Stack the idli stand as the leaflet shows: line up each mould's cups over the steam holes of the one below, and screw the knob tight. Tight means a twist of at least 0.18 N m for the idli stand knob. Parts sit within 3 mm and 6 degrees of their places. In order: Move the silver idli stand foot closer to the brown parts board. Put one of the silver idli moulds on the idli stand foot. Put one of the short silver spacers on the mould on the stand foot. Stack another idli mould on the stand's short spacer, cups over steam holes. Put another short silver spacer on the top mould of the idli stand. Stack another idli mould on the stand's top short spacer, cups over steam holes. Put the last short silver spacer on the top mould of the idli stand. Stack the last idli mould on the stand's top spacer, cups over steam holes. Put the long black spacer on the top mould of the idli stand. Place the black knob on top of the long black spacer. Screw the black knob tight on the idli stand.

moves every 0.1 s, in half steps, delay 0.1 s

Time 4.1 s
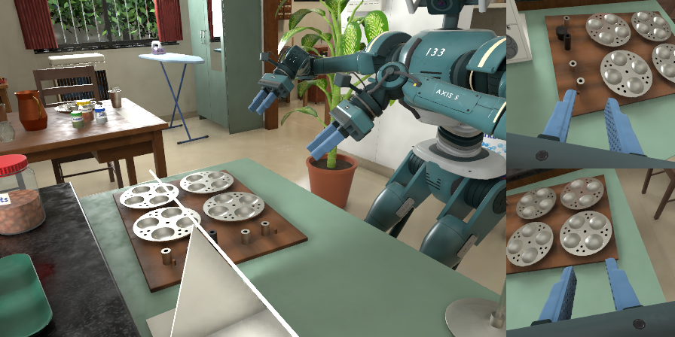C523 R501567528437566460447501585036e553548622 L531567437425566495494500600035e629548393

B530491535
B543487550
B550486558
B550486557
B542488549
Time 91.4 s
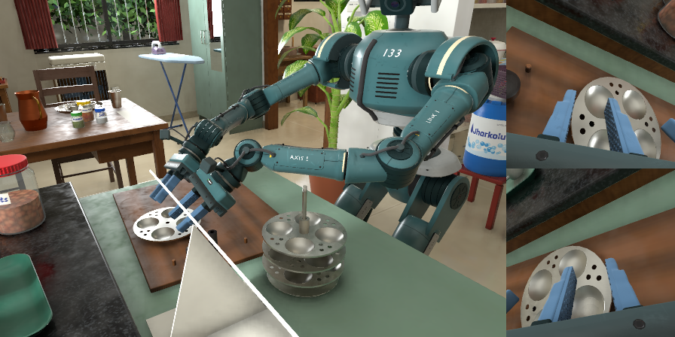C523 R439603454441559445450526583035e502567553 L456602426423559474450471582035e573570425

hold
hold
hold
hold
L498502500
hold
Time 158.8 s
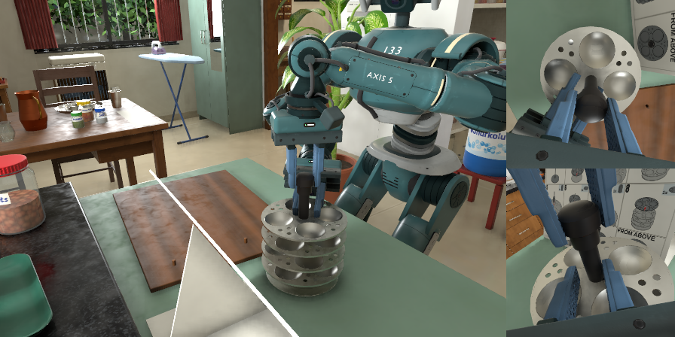C523 R524583398476531408403499525028e521569521 L522569400498600501400498498032e596534398

L502502494498570502500
L500502496498564502500
L500502496500556500500
L500502496500548500500
L500502496500542500500
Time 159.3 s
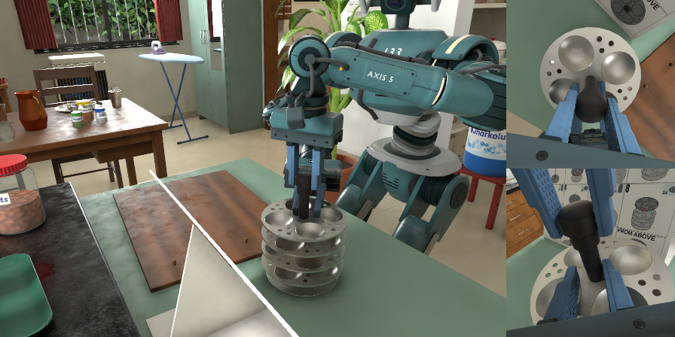C523 R524583398476531408403499525028e521569521 L522569400498600501418498557032e596533398

L500502496500528500500
hold
hold
R496530502 L500502496500510500500
R496534502 L500502496500520500500
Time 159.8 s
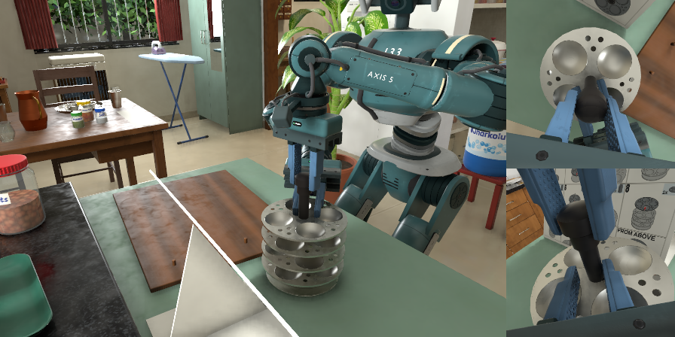C523 R524583398476531408403499525028e521569521 L522569400498600501431498572032e596534398

L500502496500526500500
L500502496500526500500
L500502496500526500500
L500502496500524500500
L500502496500524500500
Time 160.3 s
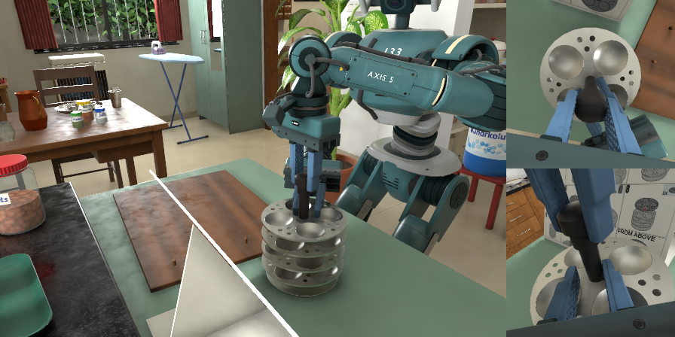C523 R524583398476530408403499525028e521570521 L522569400498600501447498585032e596534398

L500502496500526500500
L500502496500526500500e500494500
L500502496500526500500
L500502496500526500500
L500502496500524500500
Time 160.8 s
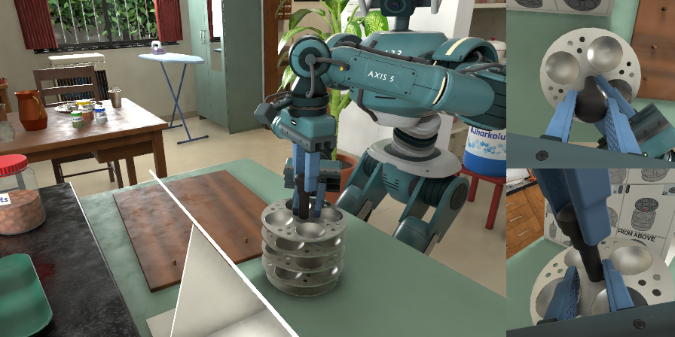C523 R524583398476530408403499525028e521570521 L522569400498600501467499594032e596533398

L500502496500516500500
hold
hold
L500502496500500500518
hold
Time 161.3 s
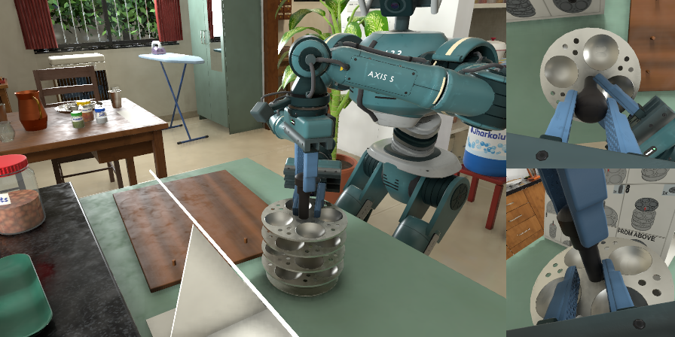C523 R524583398476530408403499525028e521570521 L522569400498600501478499598032e596533398

hold
hold
R494532502 L496500498
R494518502 L498488498
R496502502 L498476498
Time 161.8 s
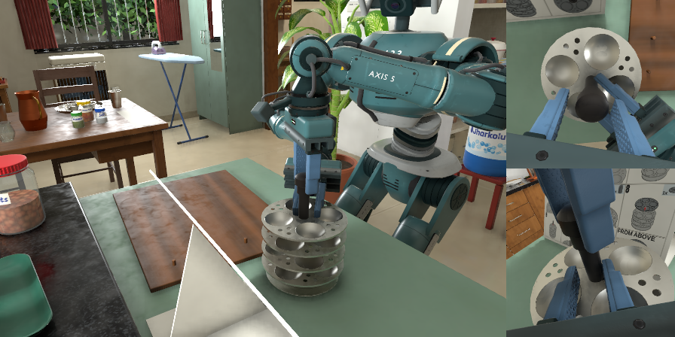C523 R524583398476530408403499525028e520570521 L522568399498600500478499598050e597533398

R496492508 L498466498498500504500
R501482516 L500460502494500508500
R509476532 L508454506489500514500
R514478547 L516450509485500523500
R517480565 L527450519481500527500e557482482
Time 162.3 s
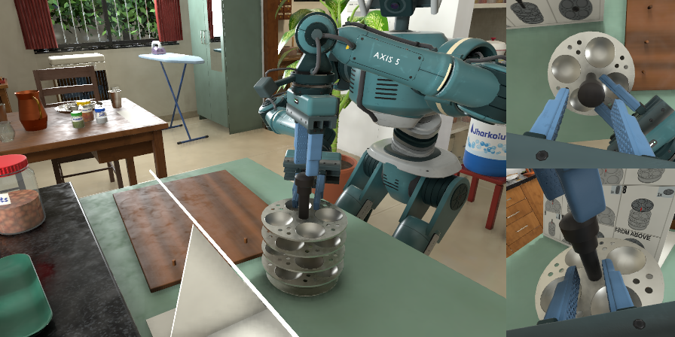C523 R524580401476534409403499526028e517568523 L523559400492600496478502598050e598530397

R519478577 L539454527481500527500
R521478583 L547460532481500527500
R521480583 L549468534483500525500
R519480571 L543478530487500521500
R514484557 L535484525491500516500
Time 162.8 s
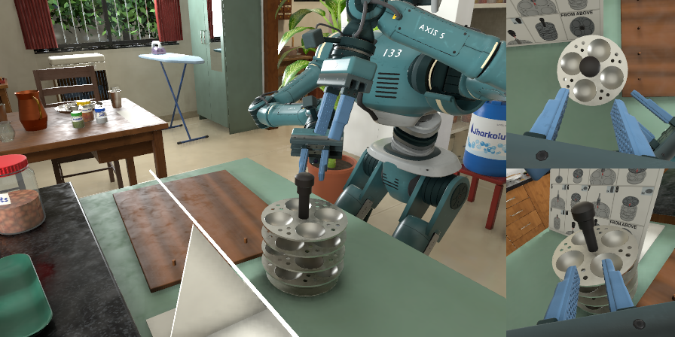C523 R530574422476534409403499526028e509570537 L533547407468592479476513596050e615528393

R507494532 L521492513494500508500
hold
R500500500
hold
hold
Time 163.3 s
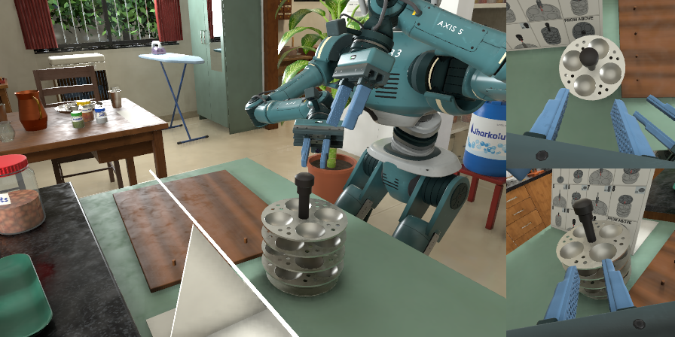C523 R531572429476534409403499526028e507570542 L538545410461588475475516595050e621528392

hold
hold
hold
hold
hold
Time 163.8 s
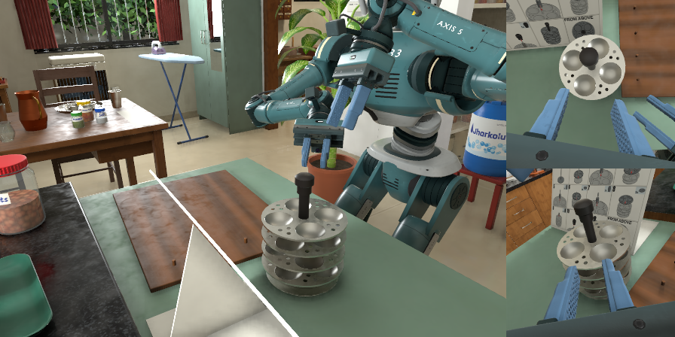C523 R532572429476534409403499526028e507570542 L538545410461588475475516595050e621528392

hold
hold
hold
hold
hold
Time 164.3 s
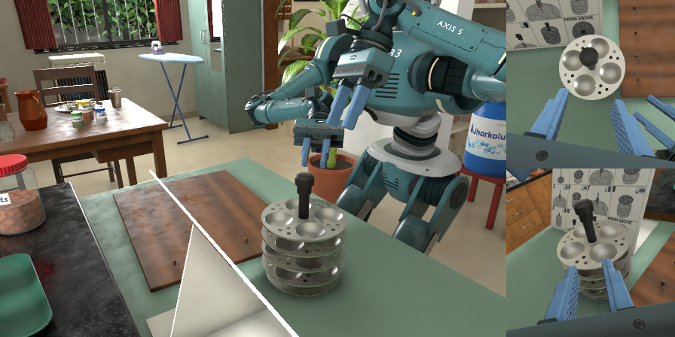C523 R532572429476534409403499526028e507570542 L538545410461588475475516595050e621528392

done
